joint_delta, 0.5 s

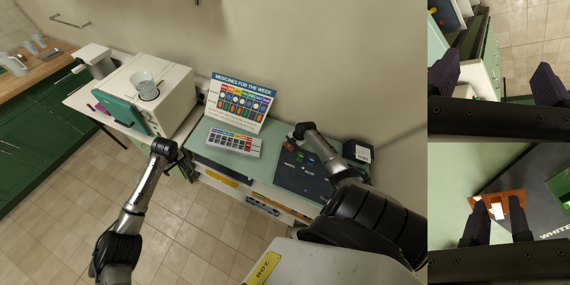R joints -21 43 30 71 49 -78 -118, 211 -703 923, 0 0 -100, -99 13 0, 27. L joints 51 -1 -64 74 45 -100 62, 512 -76 1077, 0 0 -100, 0 100 0, 94. Torso joints 582. Base. Camera 209 -45 1715, 37 -34 -87, -67 -74 0

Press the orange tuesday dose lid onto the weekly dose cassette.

R509498491483497512493473
